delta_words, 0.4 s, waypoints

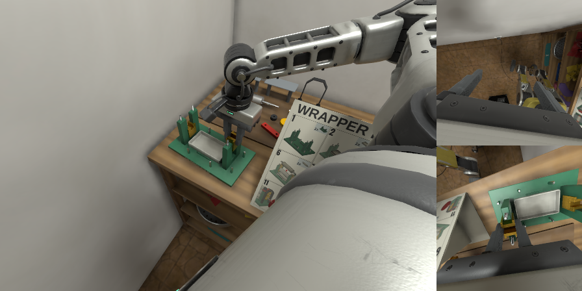R 41 396 349, 0 100 0, -81 0 58, 26. L -378 194 -102, 0 100 0, 77 0 64, 110. Base. Head -40 51. Camera 1342, 0 78 63, 100 0 0

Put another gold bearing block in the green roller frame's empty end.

R down 26 close 10 L right 0 B500500500
